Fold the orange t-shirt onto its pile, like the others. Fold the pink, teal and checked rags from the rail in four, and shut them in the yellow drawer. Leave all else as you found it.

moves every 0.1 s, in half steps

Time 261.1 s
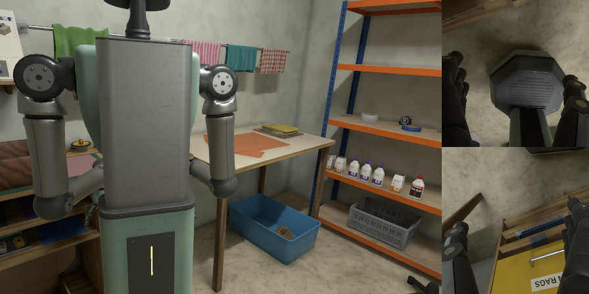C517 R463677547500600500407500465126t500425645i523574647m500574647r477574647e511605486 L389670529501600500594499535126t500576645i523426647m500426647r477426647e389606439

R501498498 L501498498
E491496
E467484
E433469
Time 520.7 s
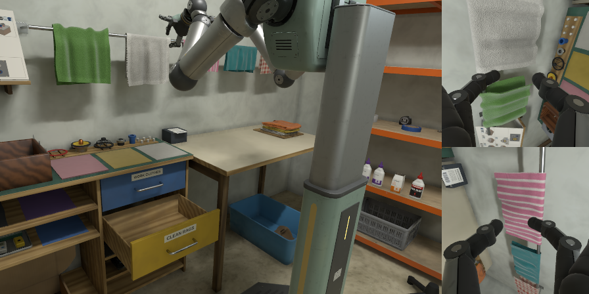C517 R489474650443549567468413537033t500474644i523602629m500525647r477603629e576515594 L443479605444549567532587463042t500532645i523398630m500472647r477400632e473515505

R482476487 L484446527500500500500t500496500m500503500
R487482490499500499500 L488458520m500505499
R493488493 L494474511500500500500t500501500m500500501
Lt500498500m500500501
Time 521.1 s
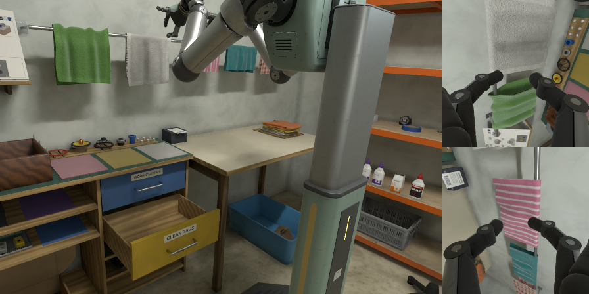C517 R485471648444550566467413538033t500474644i523602629m500525647r477603629e572511595 L440470610444550566532587462035t500528645i523397629m500476646r477401632e474509513

Lt500492498i500503502m500511497r500498498
R503496497 Lt500501501i500501501m500500499r500497498
Lt500500501i500499499m500498500r500496496
hold
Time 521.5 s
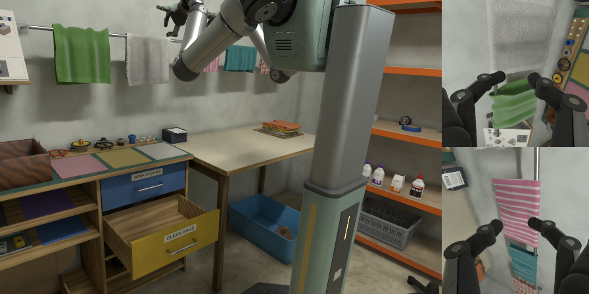C517 R485470648444550566467413538033t500474644i523602629m500525647r477603629e572511594 L440470610444549567532587462031t500527645i523398630m500478646r477400631e474509513

B501499500
Lr500499499 B503492500
B508481501
B513469502
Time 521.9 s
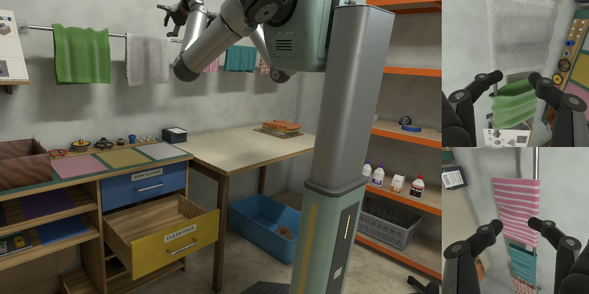C517 R485470649444550566467413537033t500474644i523602629m500525647r477603629e573511598 L441470611444549567532587463034t500527645i523397629m500475646r477398629e476509517

B517459503
B520450503
B522445503
B524441503
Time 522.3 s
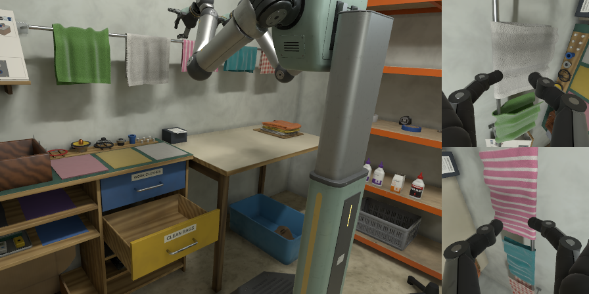C517 R496471671443550565467413538033t500474644i523602629m500525647r477603629e583511618 L451470633444550566532587462034t500527645i523397629m500475646r477398629e486508536

B524442504
B523444503
B522447503
R500498494 B519454503
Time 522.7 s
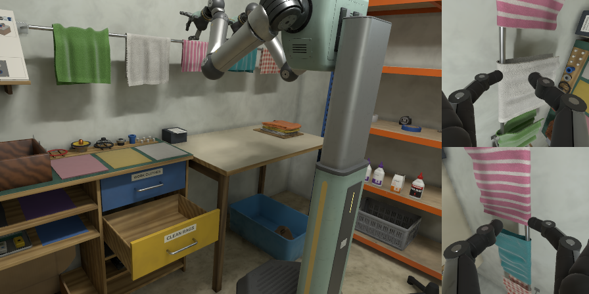C517 R506470694442550565467413537033t500474644i523602629m500525647r477603629e593511641 L462470655443549565533587463034t500527645i523397629m500475646r477398629e497509558

B515463502
B510475501
B506485501
hold
